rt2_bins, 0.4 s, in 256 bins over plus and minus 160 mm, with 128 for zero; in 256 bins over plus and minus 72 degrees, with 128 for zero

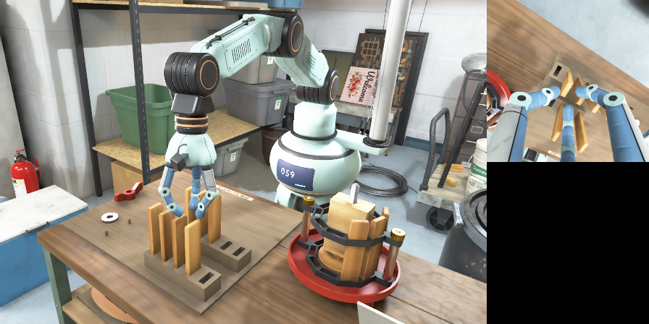R 696 96 192, 12 8 -99, 2 -100 -8, 29, tips 0 -22 147, 20 11 146, -19 11 146. Base. Camera 1121 528 549, -74 -54 -39, -60 80 4

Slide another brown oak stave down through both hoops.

0 128 128 123 128 128 128 199 128 126 128 130 129 128 126 129 128 128 128 128
